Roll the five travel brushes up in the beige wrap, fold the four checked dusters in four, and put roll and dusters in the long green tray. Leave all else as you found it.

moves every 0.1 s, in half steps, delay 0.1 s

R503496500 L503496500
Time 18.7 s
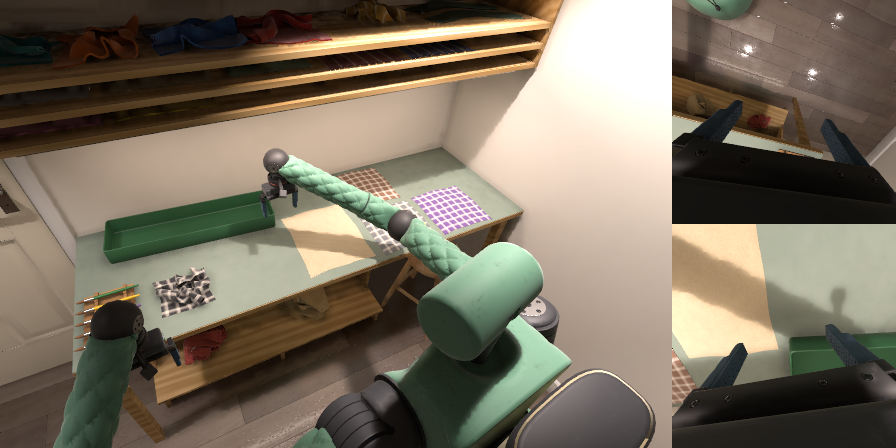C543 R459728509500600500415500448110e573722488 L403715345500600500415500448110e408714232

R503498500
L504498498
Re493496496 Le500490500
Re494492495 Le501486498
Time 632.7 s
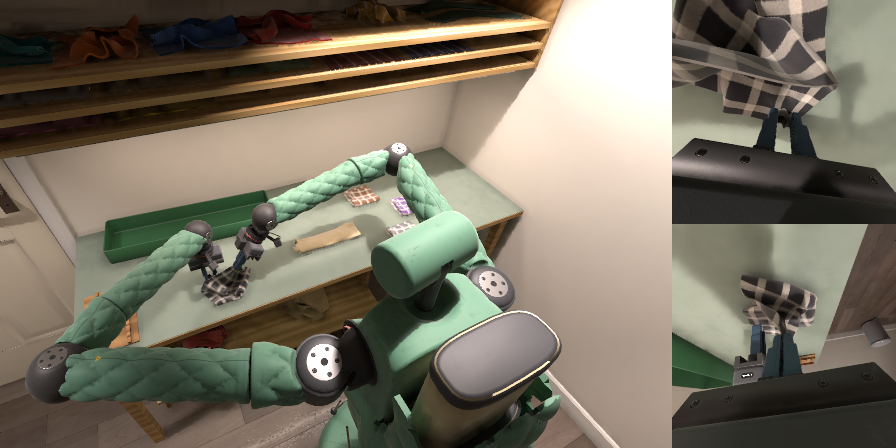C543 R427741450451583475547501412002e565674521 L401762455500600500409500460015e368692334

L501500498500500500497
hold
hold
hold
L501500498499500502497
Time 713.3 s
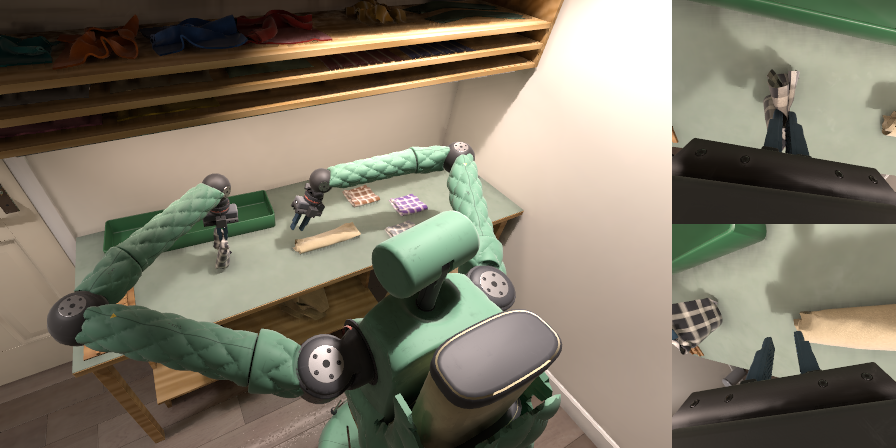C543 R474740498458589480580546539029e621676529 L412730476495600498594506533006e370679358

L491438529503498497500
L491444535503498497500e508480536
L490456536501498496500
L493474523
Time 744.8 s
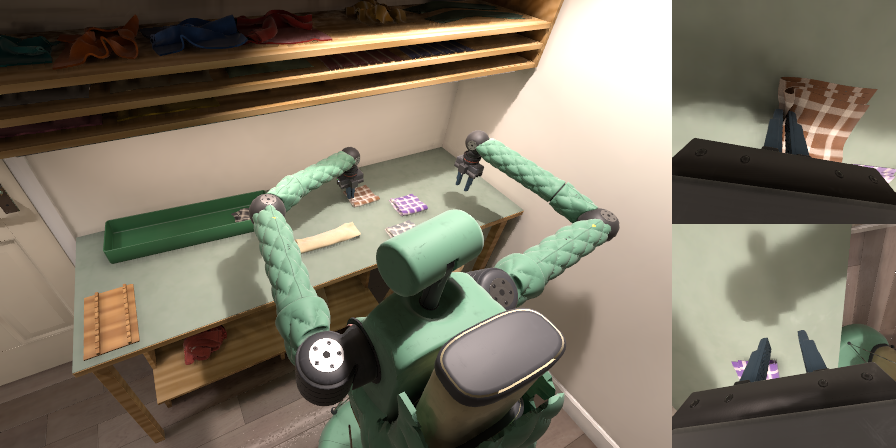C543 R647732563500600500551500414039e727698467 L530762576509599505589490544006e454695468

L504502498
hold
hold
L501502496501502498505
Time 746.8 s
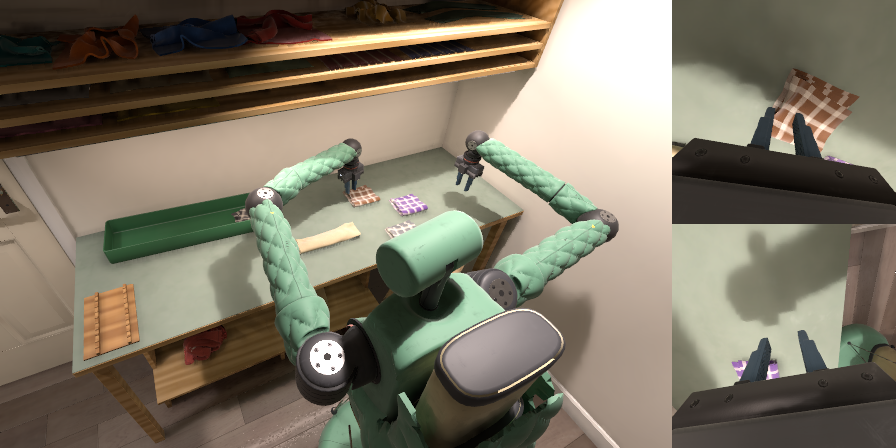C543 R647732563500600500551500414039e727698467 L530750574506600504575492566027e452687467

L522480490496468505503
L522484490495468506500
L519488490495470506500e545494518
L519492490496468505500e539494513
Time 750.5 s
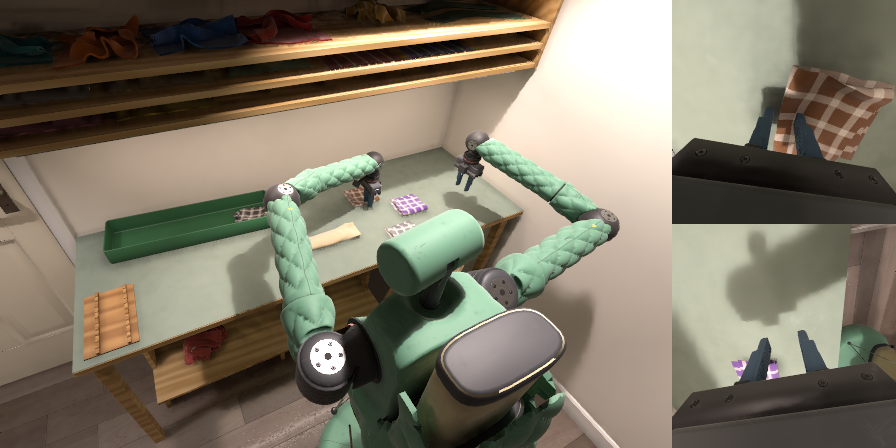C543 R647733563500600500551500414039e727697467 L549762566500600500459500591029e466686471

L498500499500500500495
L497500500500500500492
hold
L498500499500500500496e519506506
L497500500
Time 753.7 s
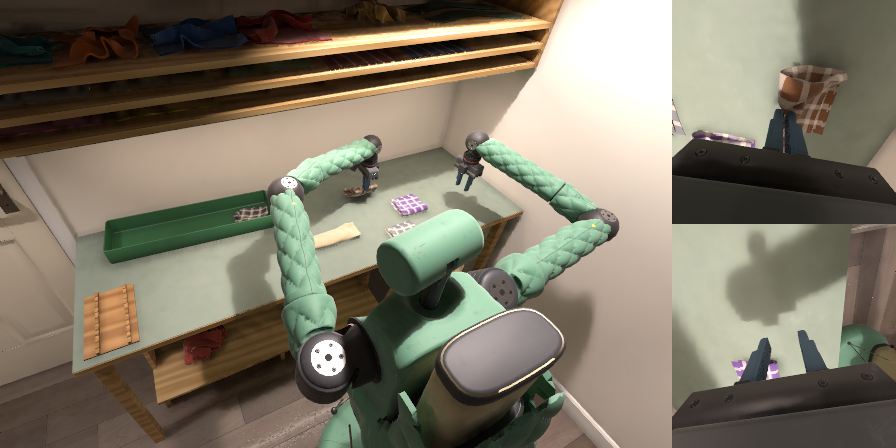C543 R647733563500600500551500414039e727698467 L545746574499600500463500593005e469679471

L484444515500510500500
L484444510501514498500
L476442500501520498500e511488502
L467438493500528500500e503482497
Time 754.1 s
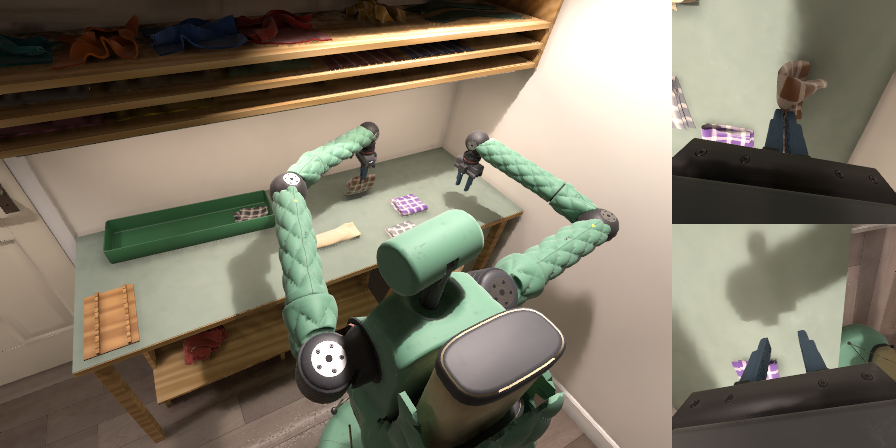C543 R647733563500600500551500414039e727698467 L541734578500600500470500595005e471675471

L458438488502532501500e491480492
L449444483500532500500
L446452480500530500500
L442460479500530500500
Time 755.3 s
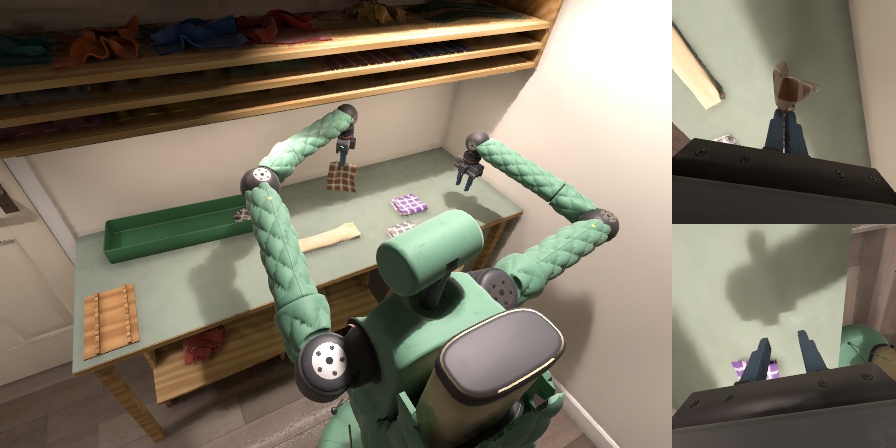C543 R647733563500600500551500414039e727698467 L518715572500600500519500598005e452665462

L498496496
hold
hold
hold
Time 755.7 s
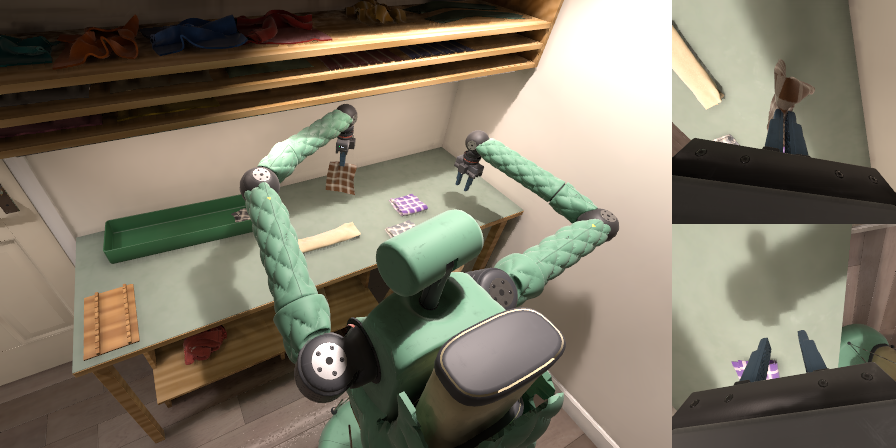C543 R647732563500600500551500414039e727698467 L518715572500600500519500598005e452665462

hold
hold
hold
hold
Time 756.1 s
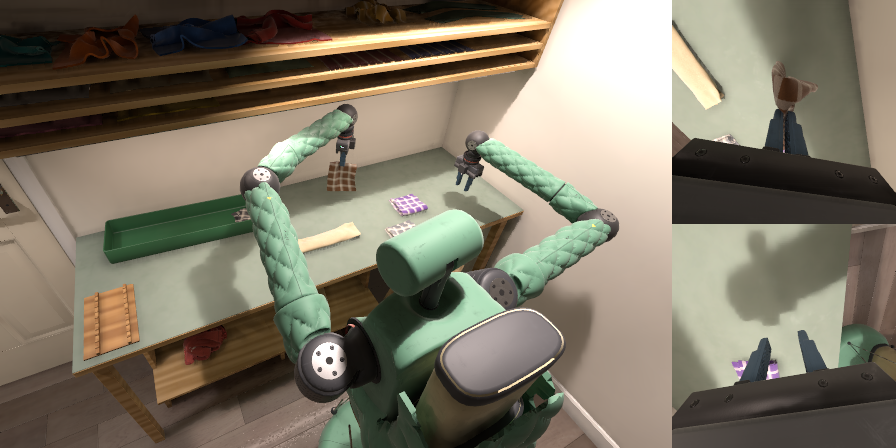C543 R647733563500600500551500414039e727698467 L518715572500600500519500598005e452665462

hold
hold
hold
hold
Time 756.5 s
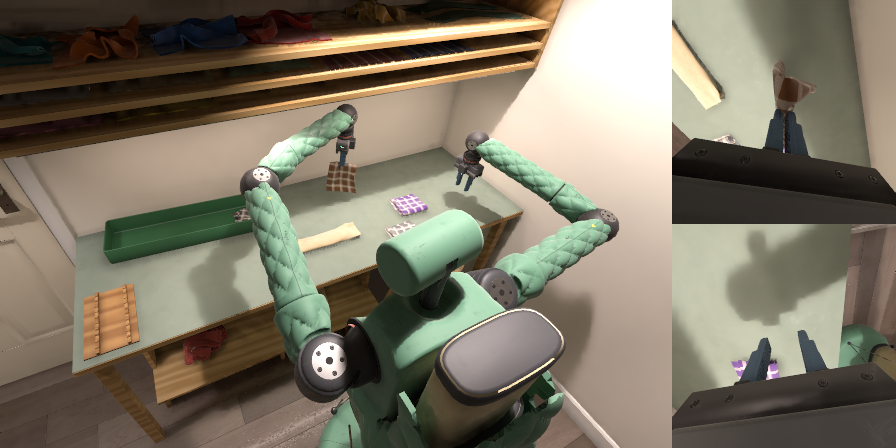C543 R647733563500600500551500414039e727698467 L518715572500600500519500598005e452665462

hold
hold
hold
hold
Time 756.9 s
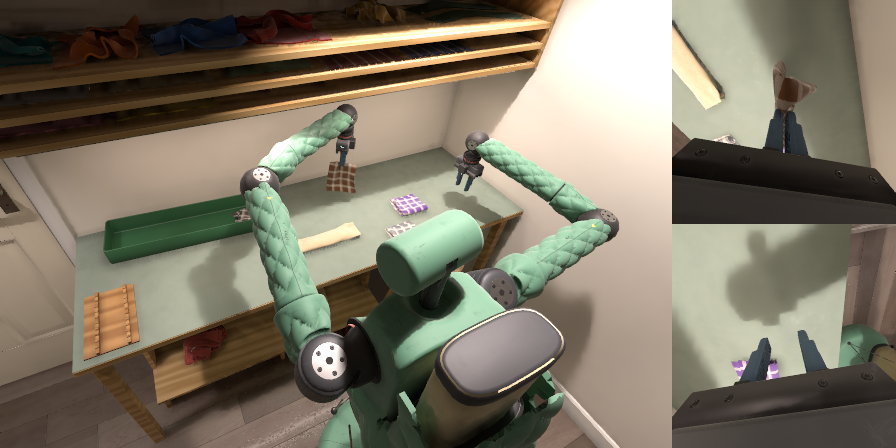C543 R647733563500600500551500414039e727698467 L518715572500600500519500598005e452665462

hold
hold
hold
hold
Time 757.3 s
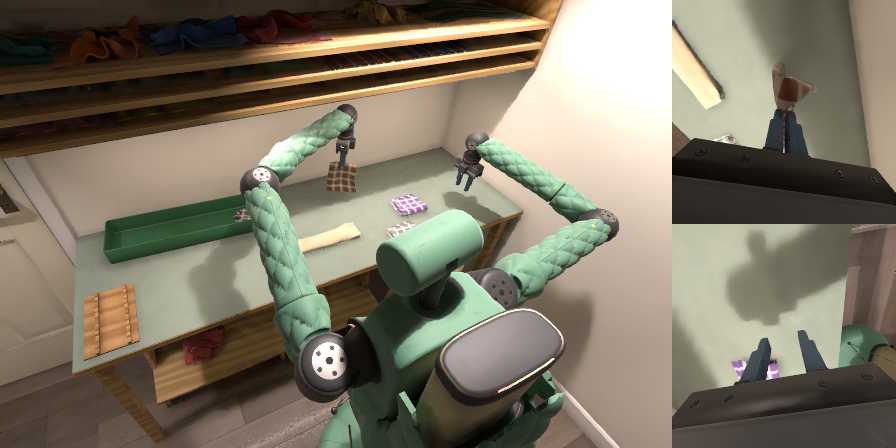C543 R647733563500600500551500414039e727698467 L518715572500600500519500598005e452665462

hold
hold
hold
L472494487500514500500
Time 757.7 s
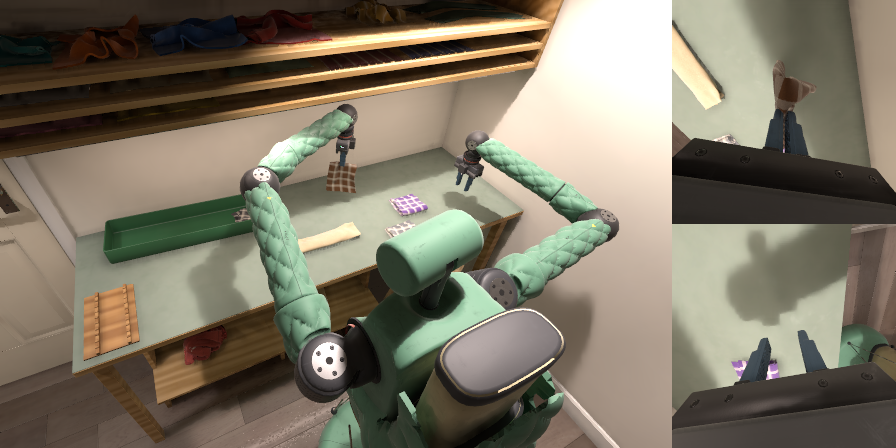C543 R647733563500600500551500414039e727698467 L518715572500600500519500598005e452665462

L441490476500528500500
L421486469498532499500e453512481
L418484467498532499500e453508478
L414484466500534500500e448504471
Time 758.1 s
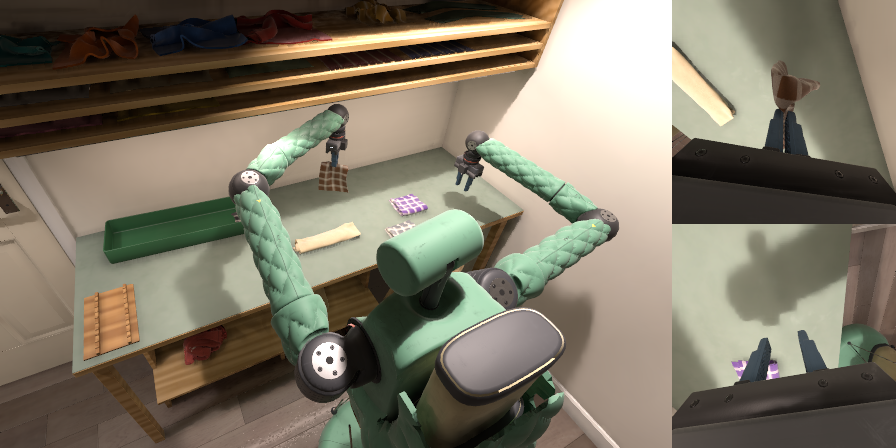C543 R647732563500600500551500414039e727698467 L507714568500600500535500594005e442666458

L408486463500534500500e445508469
L403486462500532500500e444512467
L403488462500532500500e446514467
L408492463500530500500e451512466
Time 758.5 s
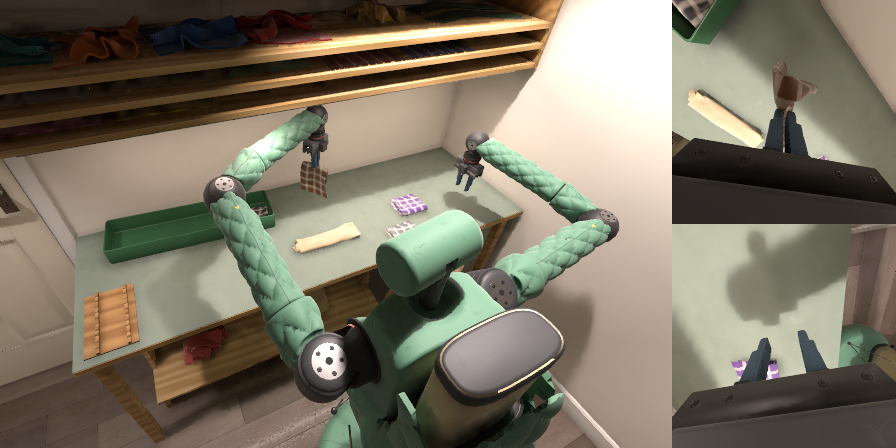C543 R647733563500600500551500414039e727698467 L487711561500600501558500582005e427666448

L409496462500526500500e454516468
L411496463500522500500e456516468
L406496462500520500500e456514465
L403498459500518500500e456514462
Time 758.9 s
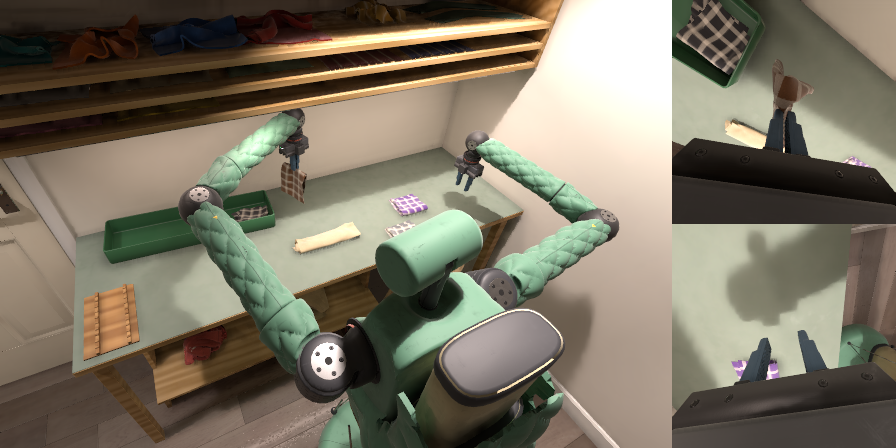C543 R647733563500600500551500414039e727698467 L467711553500600501573499568005e414667438

L406498459498516499500e460516463
L405498458497516500500e463516463
L405498458499518502500e463514457
L408498460500518500500e466514460
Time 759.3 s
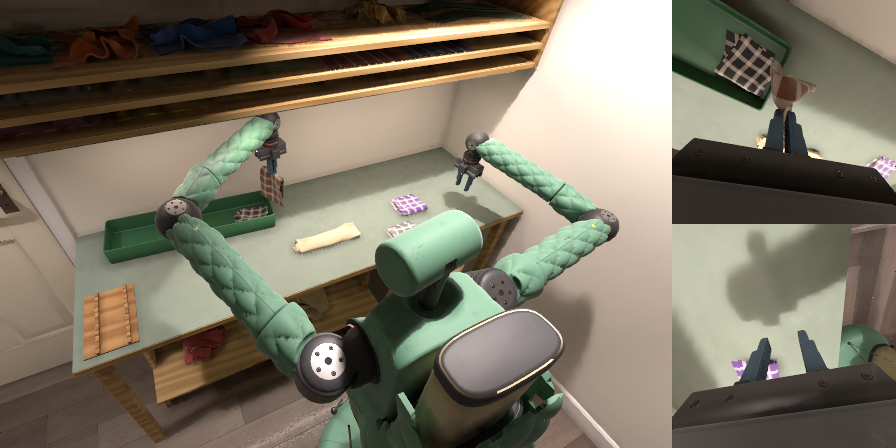C543 R647733563500600500551500414039e727698467 L446711545500600500582500558005e402669426

L409498462500516500500e469516463
L413500463500516500500e472518465
L422500465500518500500e476516469
L432500468500518500500e483512477
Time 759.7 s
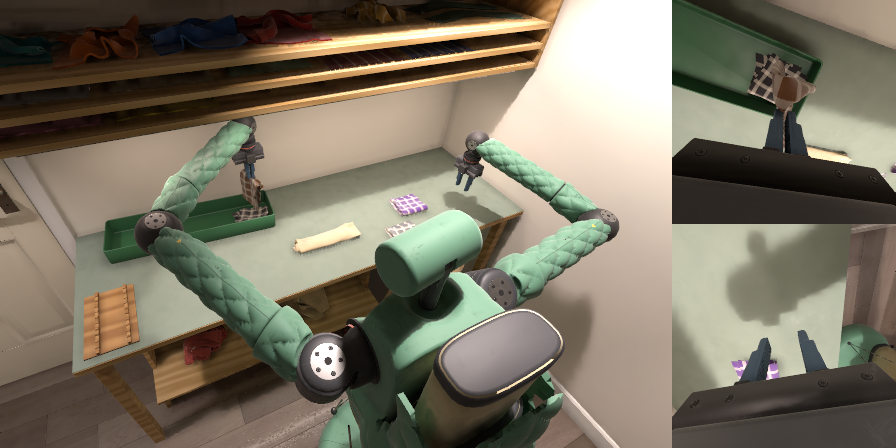C543 R647732563500600500551500414039e727698467 L426711537500600500588500547005e393671415

L435500471500516500500e484514479
L444506476e487514484
L450512478501502498500e489514488
L454518479
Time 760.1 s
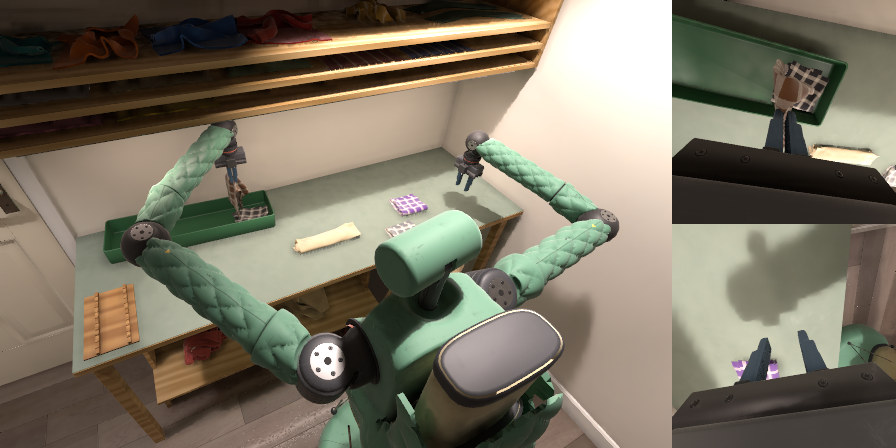C543 R647732563500600500551500414039e727698467 L412712532501600500593499537005e388673407

L457522479501500498500
L465522483503500497500
L472518487
L487510491501500498500
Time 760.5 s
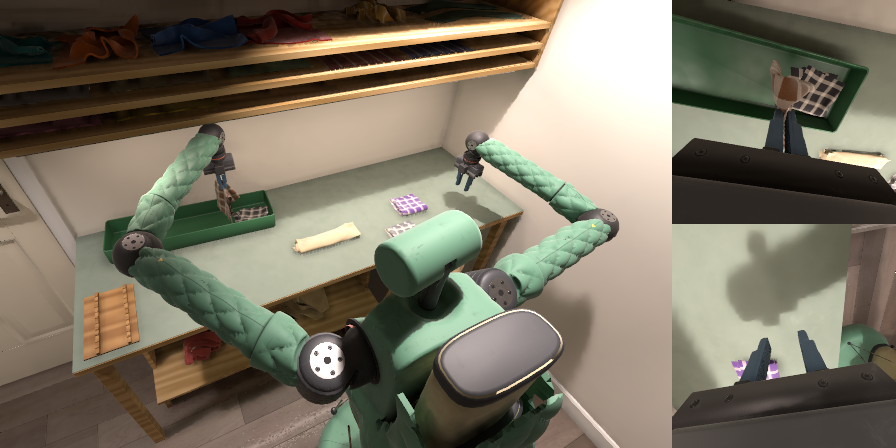C543 R647733563500600500551500414039e727698467 L403717528502600501593497537005e384677402

L495500496
hold
L500496497
hold
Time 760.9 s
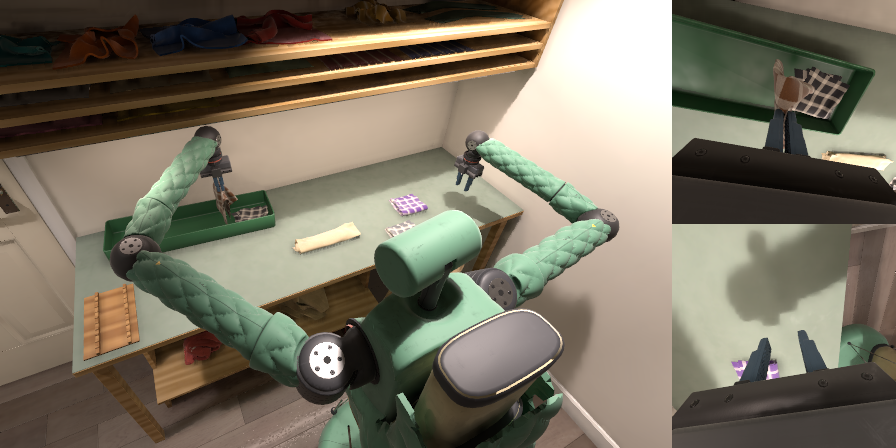C543 R647733563500600500551500414039e727698467 L401719527503600502593497537005e383678401

hold
hold
hold
hold
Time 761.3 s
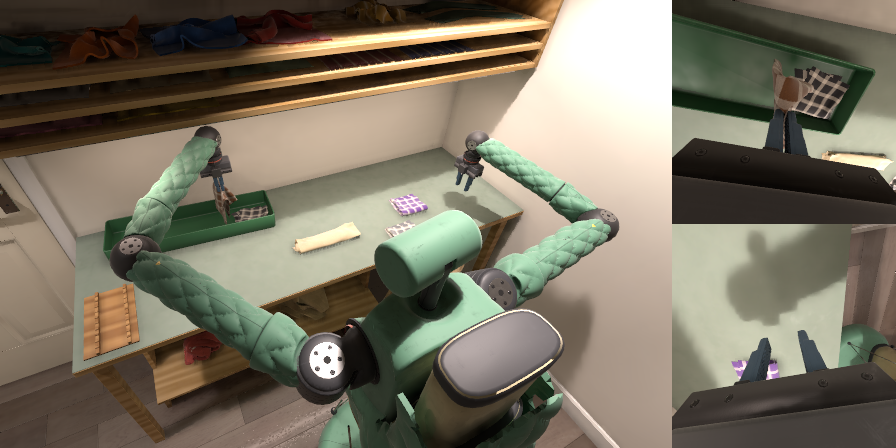C543 R647733563500600500551500414039e727698467 L401719527503600502593497537005e383678401

hold
hold
hold
hold
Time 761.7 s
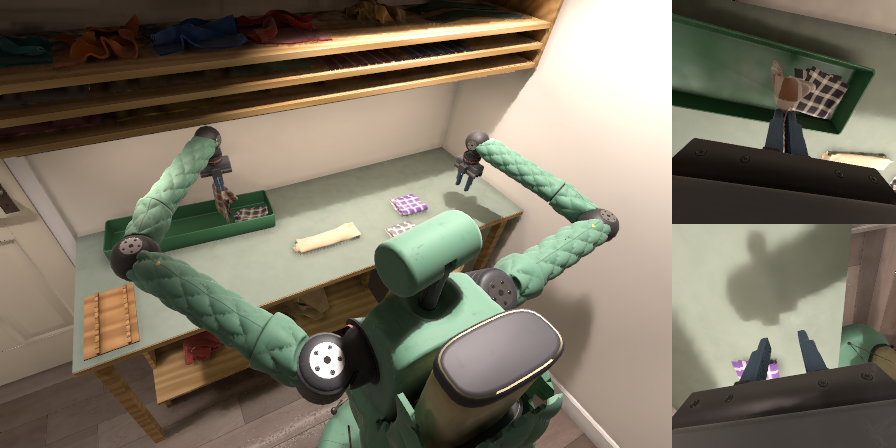C543 R647733563500600500551500414039e727698467 L401719527503600502593497537005e383678401

hold
hold
hold
hold
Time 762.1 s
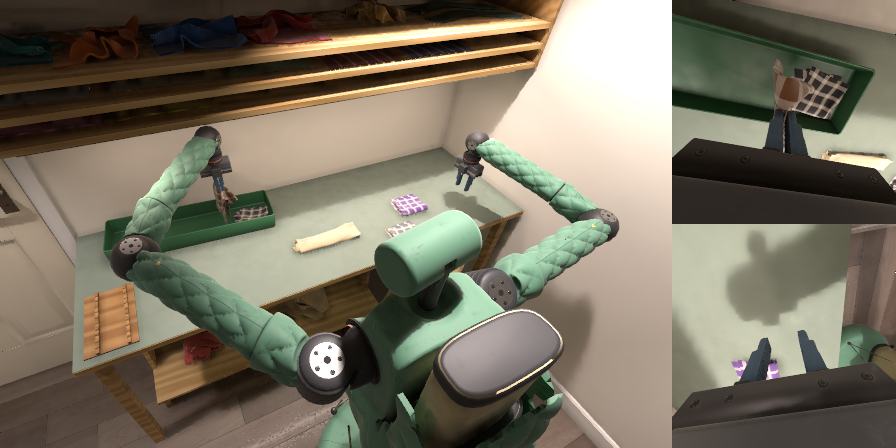C543 R647733563500600500551500414039e727698467 L401719527503600502593497537005e383678401

hold
hold
hold
hold
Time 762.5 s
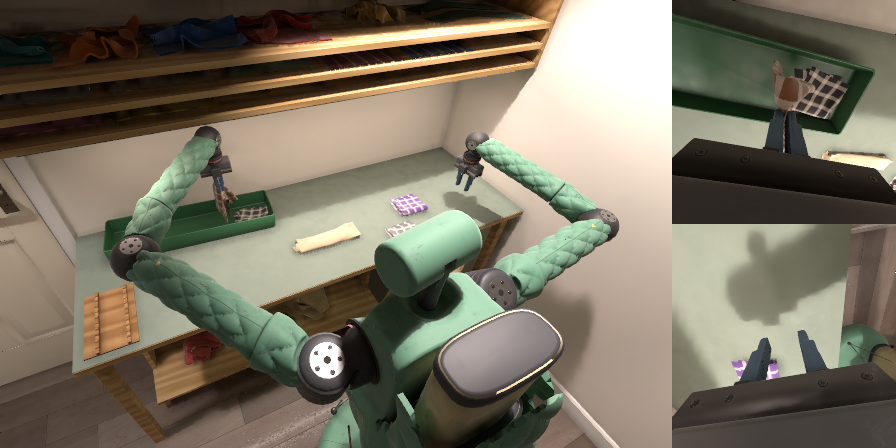C543 R647733563500600500551500414039e727698467 L401719527503600502593497537005e383678401

hold
L508514499
L516530503
L516536503500500497500e507514519
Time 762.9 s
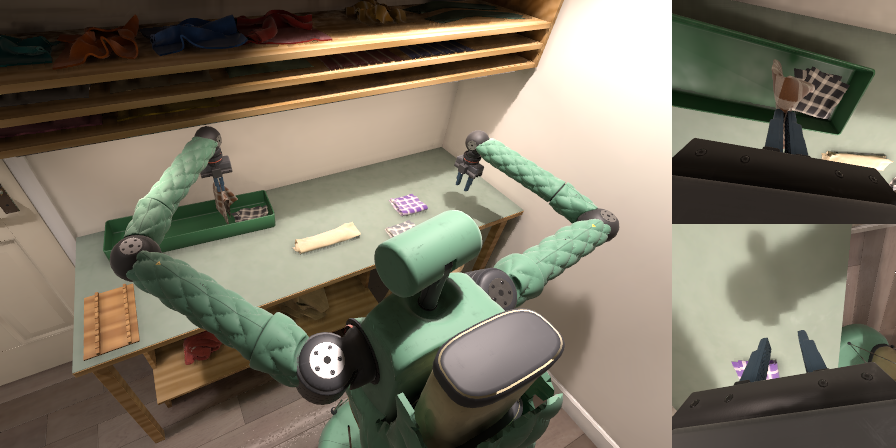C543 R647732563500600500551500414039e727698467 L402720527503600502593497537005e383679401

L510536501e505514515
L504532498502500494500
L498528496505500491500
L492522493506500490500
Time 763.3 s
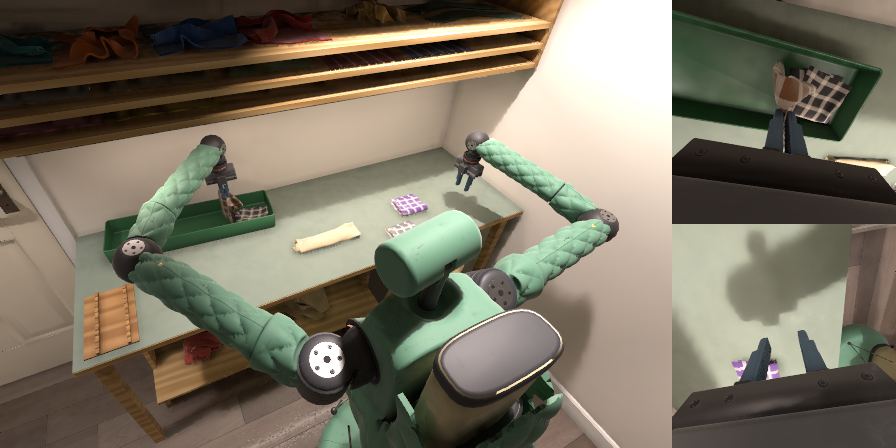C543 R647733563500600500551500414039e727698467 L404728528505600501593495537005e383682401

L488516492506500487500
L479512490506500487500
L472510487506500487500
L465510483506500487500
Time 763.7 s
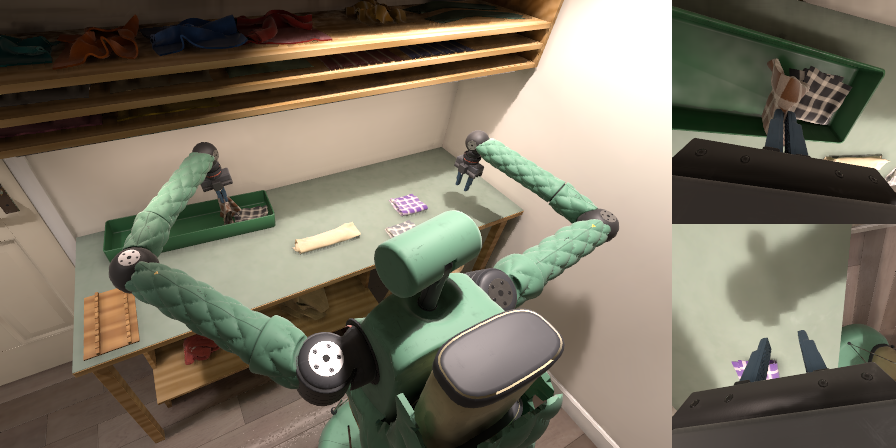C543 R647732563500600500551500414039e727698467 L401733527514599506592484536004e380687398

L465510483506500487500
L465512483506500487500
L469516484505500485500e495520493
L469518487505500488500
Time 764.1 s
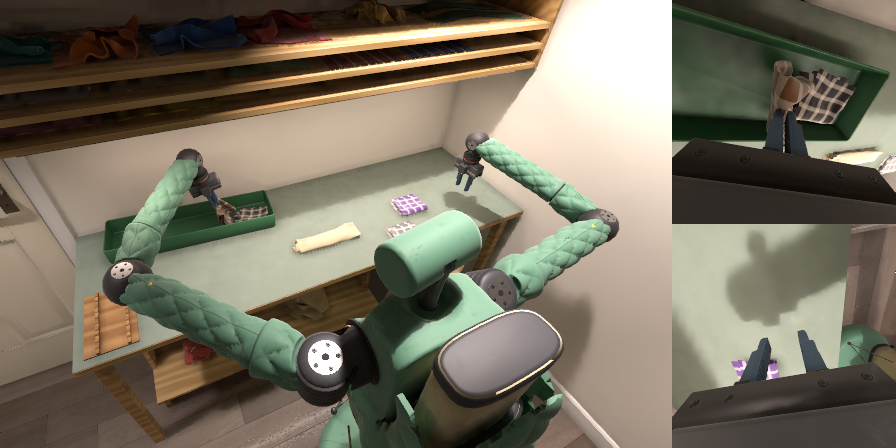C543 R647732563500600500551500414039e727698467 L394736524524596510590474535004e377692392

L468520485505500488500
L470522485506500487500
L473520485505500488500
L475522486503500490500
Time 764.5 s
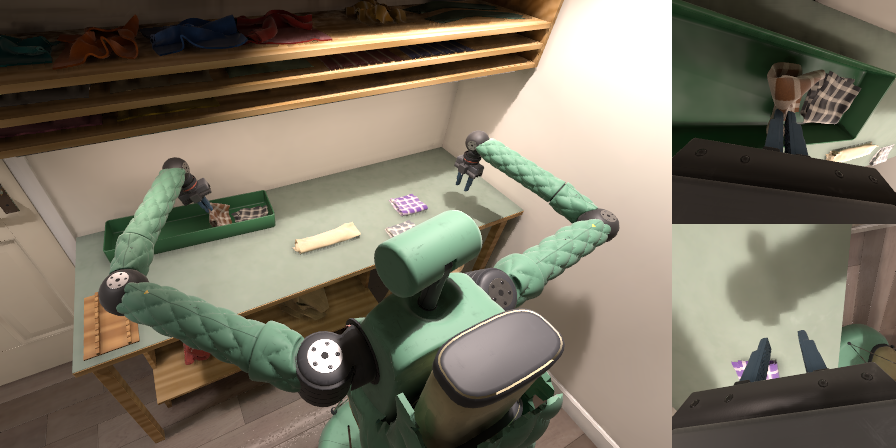C543 R647733563500600500551500414039e727698467 L387741522534593514587464534004e375697387

L474524488505500491500
L476524488505500491500
L478526489503500490500
L479524490505500491500e502518501
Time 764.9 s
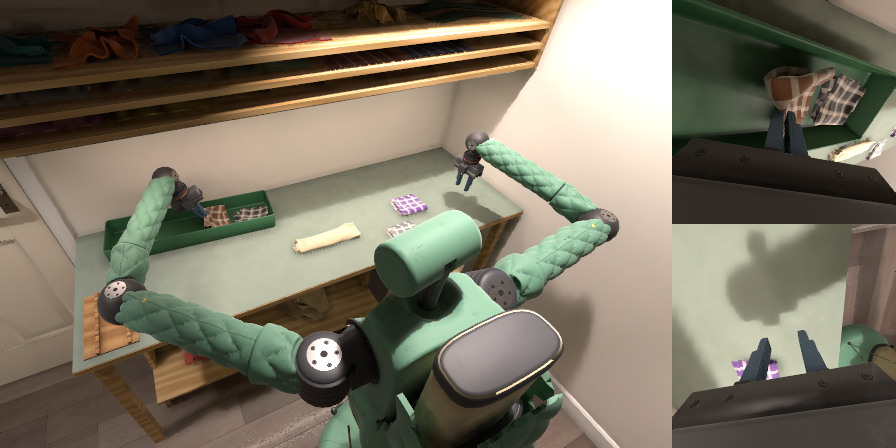C543 R647733563500600500551500414039e727698467 L382747519541590516584456533004e374702384

L482524490504500493500
L484520491
L485522493501500498500
L487522491501500498500
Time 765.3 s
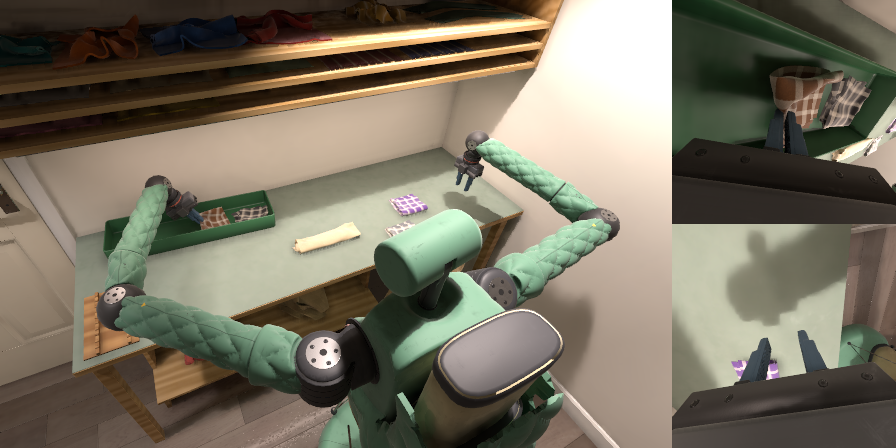C543 R647733563500600500551500414039e727697467 L378752518545587518581451532004e374705382

L488520492
L490518494501500498500
L492514493
hold
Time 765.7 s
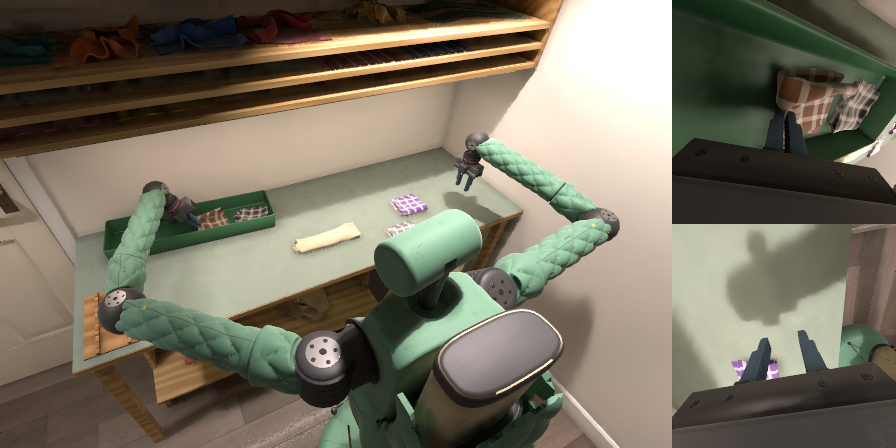C543 R647733563500600500551500414039e727697467 L375757517546587519581450531004e374708382

L497500497
hold
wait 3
L500496497500500500514
L500496497499500502508
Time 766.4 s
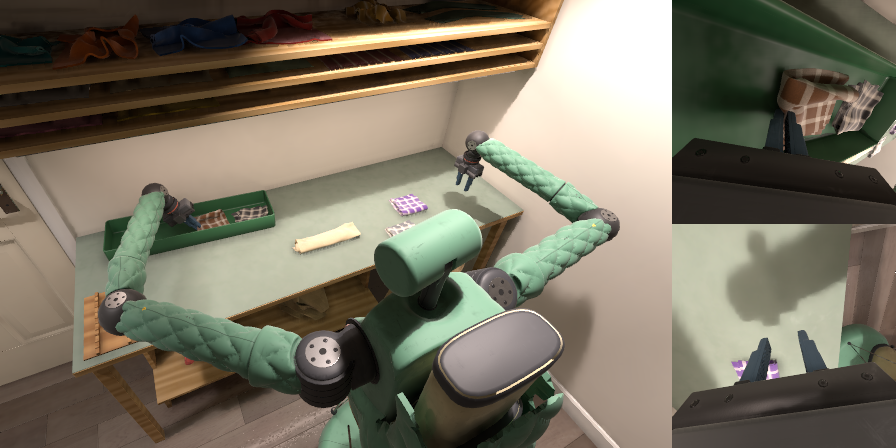C543 R647733563500600500551500414039e727697467 L374758516546587519581450531004e374708381

hold
L500496497500500503507
L498496499499500504500
L497494497499500504508
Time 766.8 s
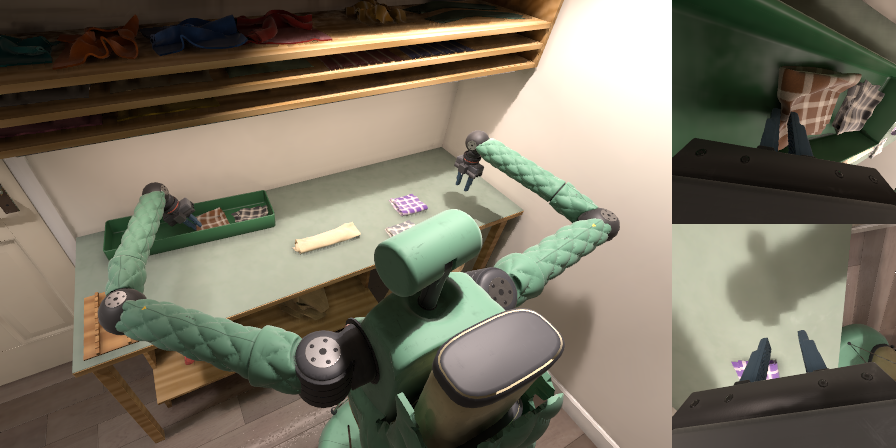C543 R647733563500600500551500414039e727697467 L374758516545587518581451532012e374708381

L495488496496500507500
L492482493495500512503
Re494494510 L494474495495500515500e504474517
L492466493494500516500
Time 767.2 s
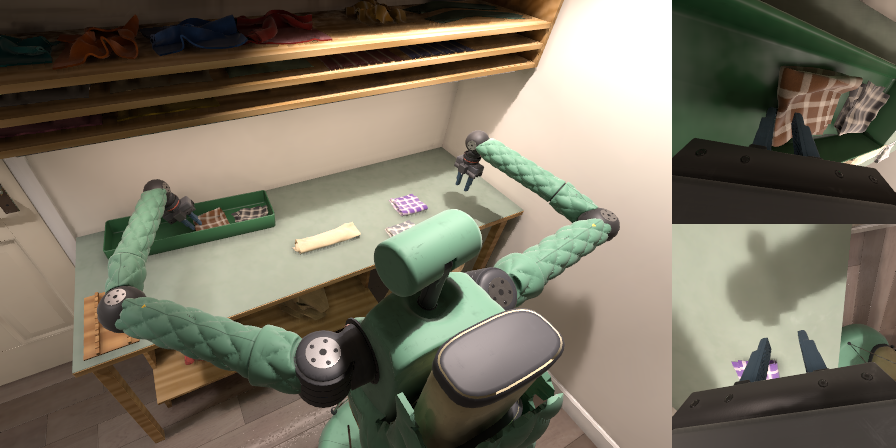C543 R647733563500600500551500414039e727697467 L373756516540590516584457533023e374705382

L494460495490500521500
L500460497489500525504
L507454501488500529500
L513450503488500529503
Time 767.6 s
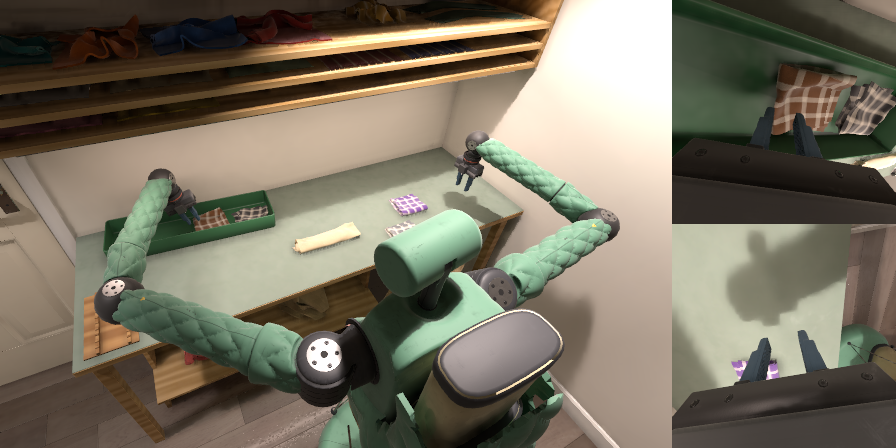C543 R647733563500600500551500414039e727698467 L373749516525596510590473535027e374698384

L515450505487500531500e517456541
L510460503488500529500e517462538
L507474501493500518500e513476527
L503490497498500506500e507496519
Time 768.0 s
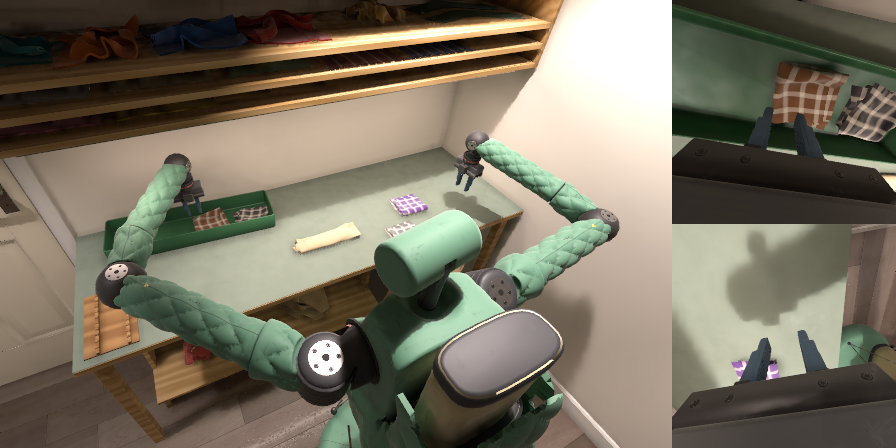C543 R647733563500600500551500414039e727698467 L375739517503600501593497537030e377688389

Le505502512
hold
hold
hold
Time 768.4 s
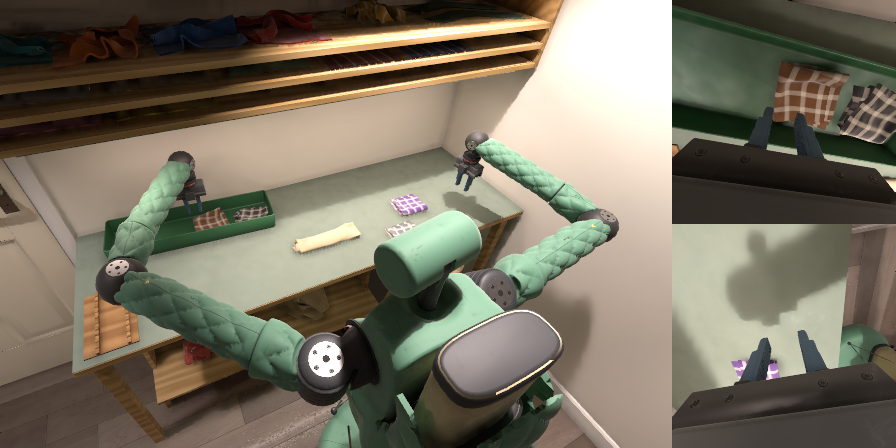C543 R647733563500600500551500414039e727698467 L375738517500600500593500537030e377687389

hold
L500500497
L501500498
L501500498
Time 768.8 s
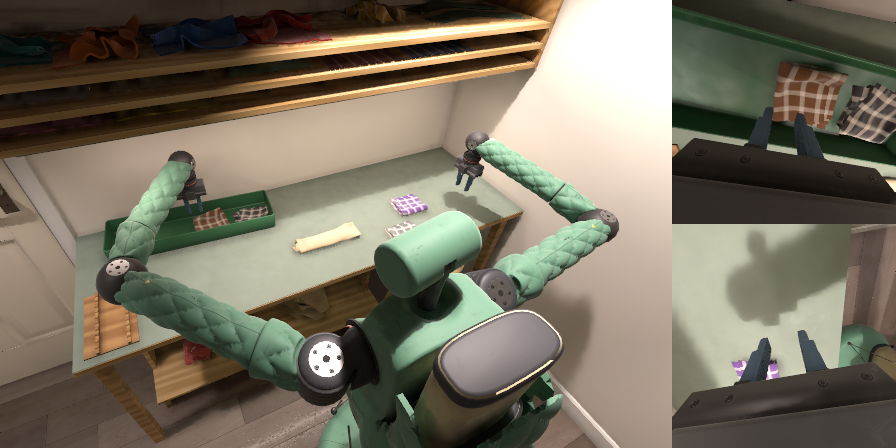C543 R647733563500600500551500414039e727698467 L376738517500600500593500537030e377687389

hold
hold
hold
L528494498500492500500
L561492500500484500500
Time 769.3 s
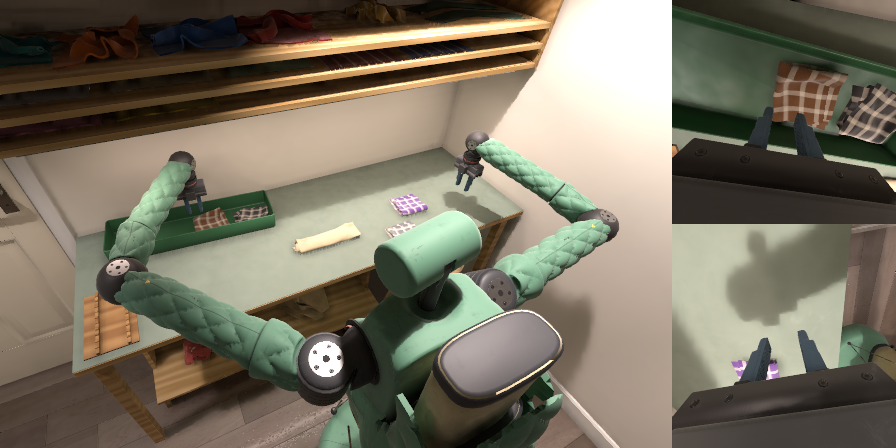C543 R647733563500600500551500414039e727698467 L376738517500600500593500537030e377687390

L579490500500482500500
L585490499500482500500
L592490500500482500500e510492525
L598490500501482498500e512488529
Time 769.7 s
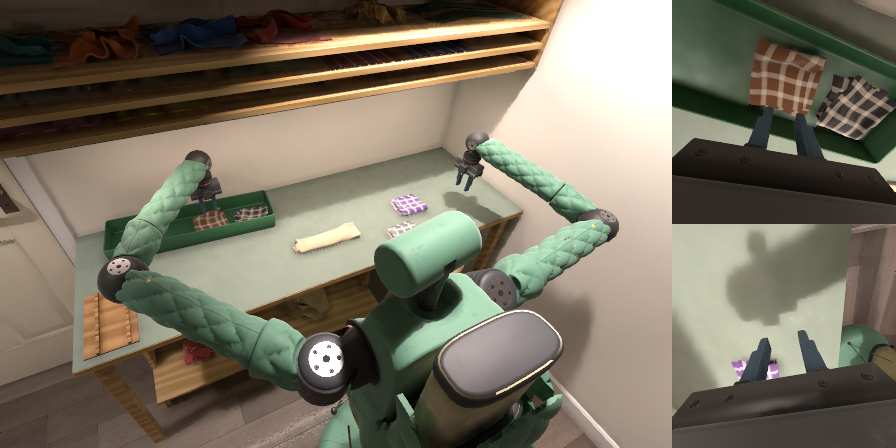C543 R647733563500600500551500414039e727698467 L392737517500600500587500549030e378686391

L605488500501482498500
L605490500498484499500
L608488500498484499500
L608490500500482500500e520492544
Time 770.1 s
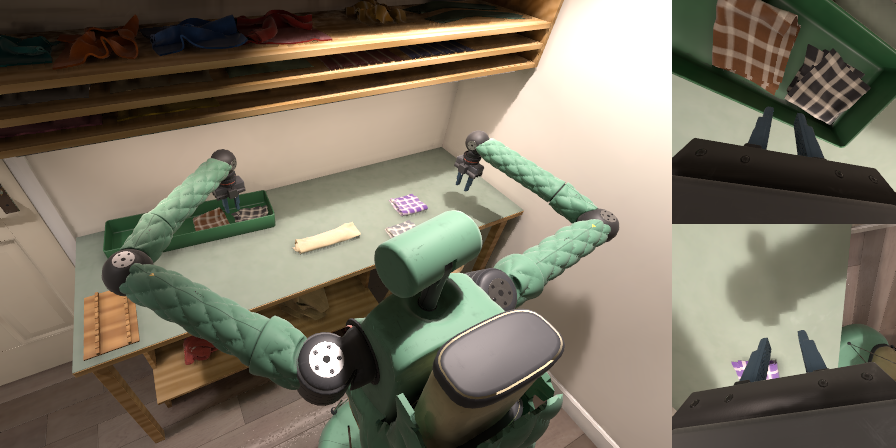C543 R647733563500600500551500414039e727698467 L414735517500600500580500560030e380684395

L606490499500482500500e523488546
L606490499501484498500e525490548
L608492497501484498500e525496548
L605494498500482500500e530494554
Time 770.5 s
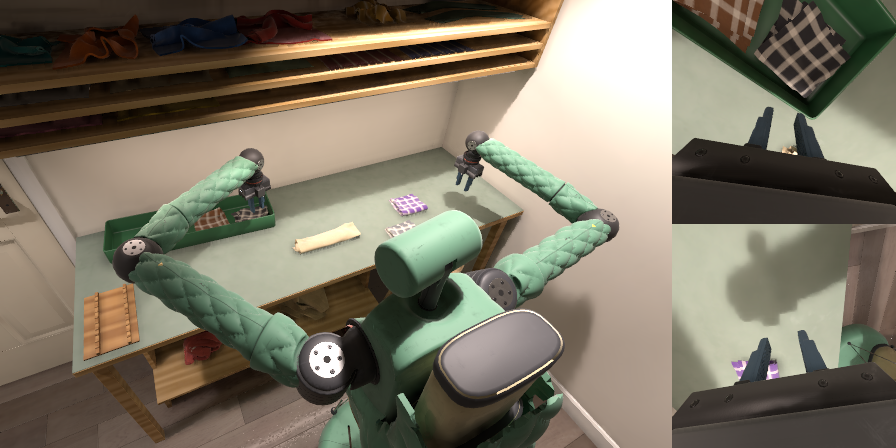C543 R647733563500600500551500414039e727698467 L439733518500600500571500570030e384681403

L605496498498480499500e533494557
L603496496500480497500e534494556
L603498493501478498500e535494554
L600498494500476500500e538494557
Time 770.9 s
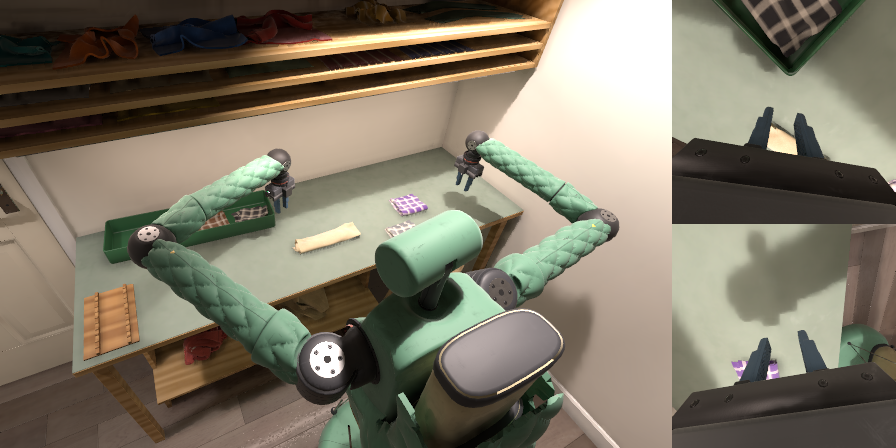C543 R647733563500600500551500414039e727698467 L462733517500600500560500580030e390678413

L606498493500476500500e544492562
L607498495500478500500e546492560
L607500492501478498500e550494561
L606500493501476498500
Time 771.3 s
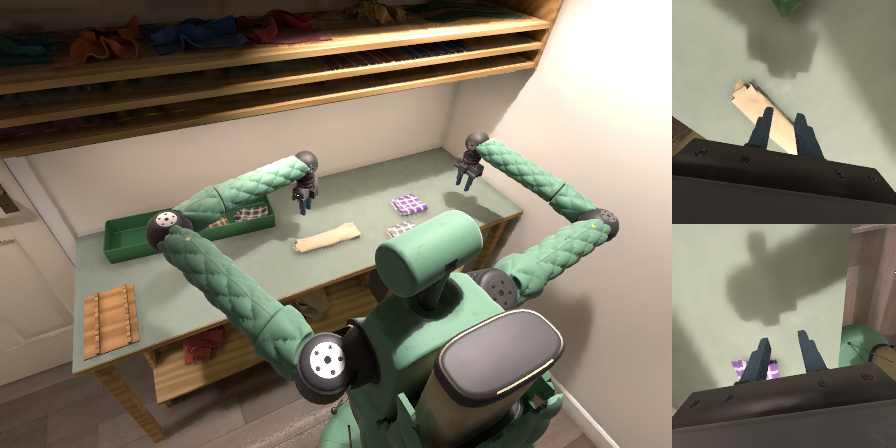C543 R647733563500600500551500414039e727698467 L482733516499600500547500588030e398675424

L604500492500476500500
L600502491500478500500
L559500493501486498500
L517498496
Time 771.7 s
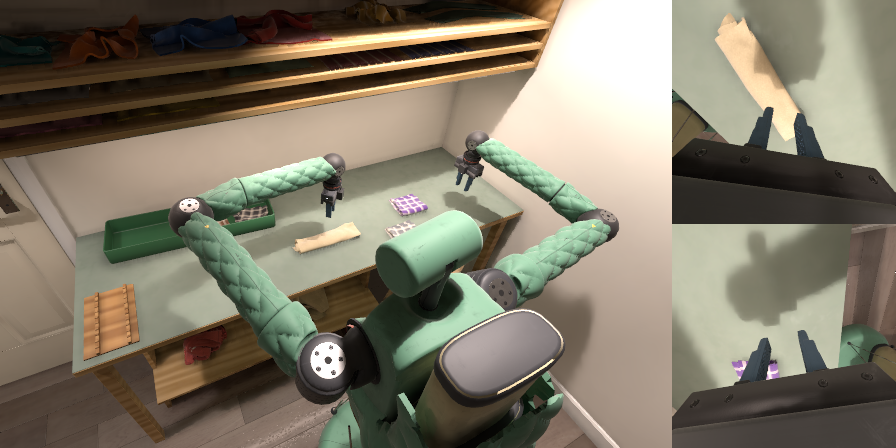C543 R647733563500600500551500414039e727698467 L509734515499600500528500596030e410674436

hold
hold
hold
hold
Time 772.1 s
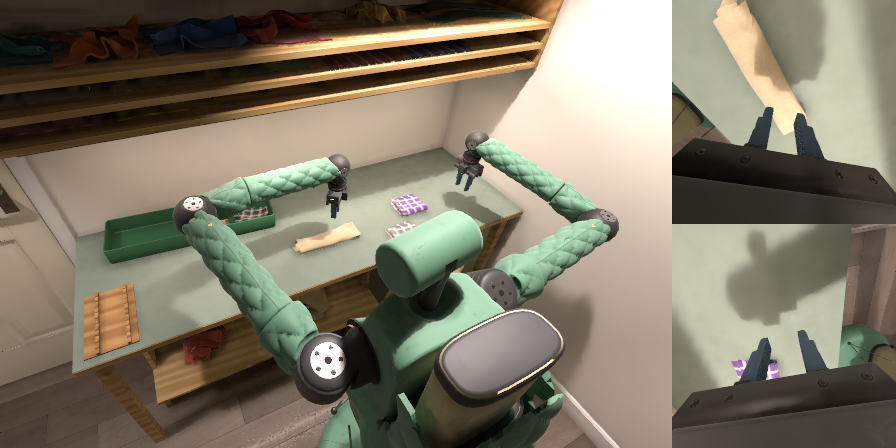C543 R647732563500600500551500414039e727698467 L511734514500600501526499597030e410674437

L501496498
hold
L498496499
hold
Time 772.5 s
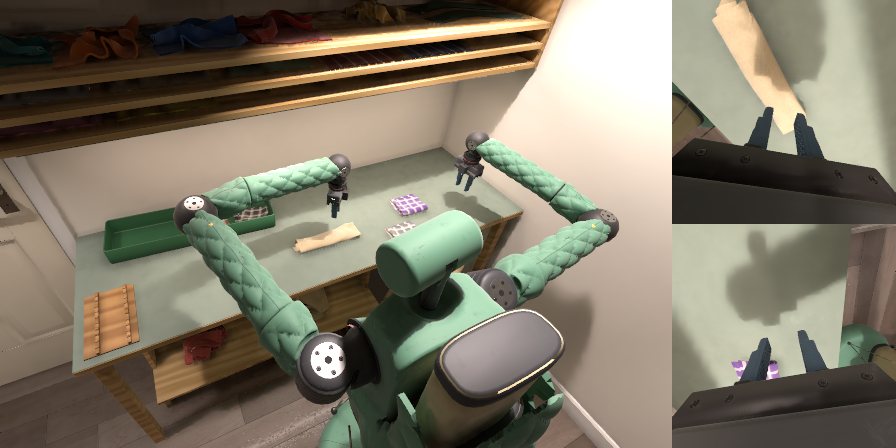C543 R647733563500600500551500414039e727698467 L511734514500600501526499597030e411674437

hold
hold
L544500495500490500500e534494531
L589502492500480500500e558492552
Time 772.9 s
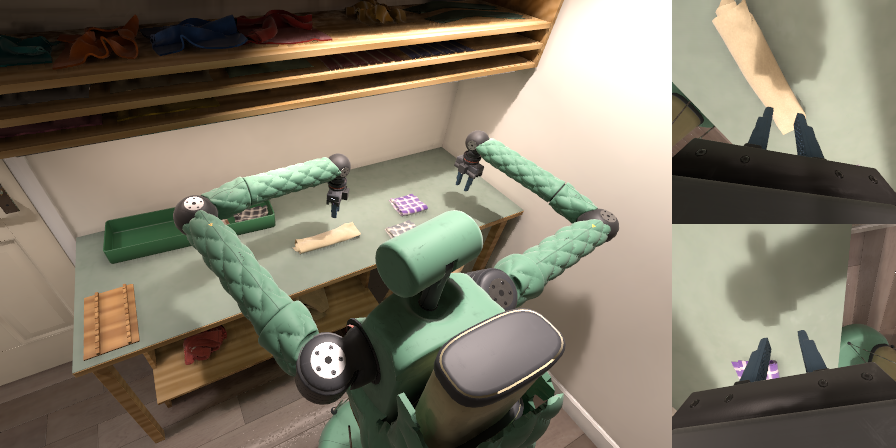C543 R647733563500600500551500414039e727698467 L512734515500600501525499597030e411674437

L606502490500476500500e573490560
L600502491500476500500
L596500490500476500500
L591502489501476498500
